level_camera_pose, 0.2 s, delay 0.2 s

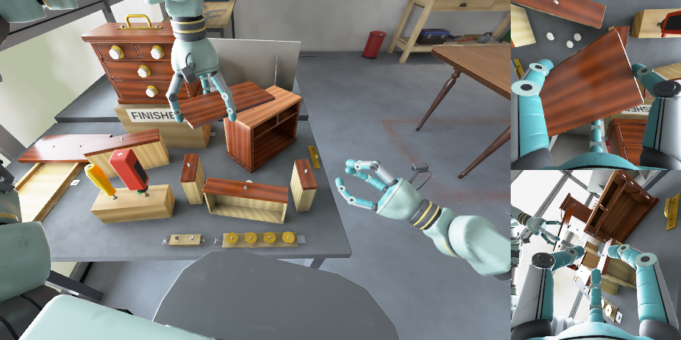R 228 377 338, -71 1 70, 2 100 0, 40, tips 0 -28 147, 24 14 147, -24 14 147. L -123 263 449, -1 100 0, -82 -1 -57, 126, tips 0 64 148, 65 -38 148, -63 -37 148. Base. Head 13 47. Camera 1322, 0 73 68, 100 0 0
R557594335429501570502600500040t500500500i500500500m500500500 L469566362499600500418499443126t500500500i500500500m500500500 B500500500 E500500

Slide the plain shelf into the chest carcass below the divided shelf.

R557594334429500571500600500040 L494572356499600501423500437110t500496501i470506504m529505503
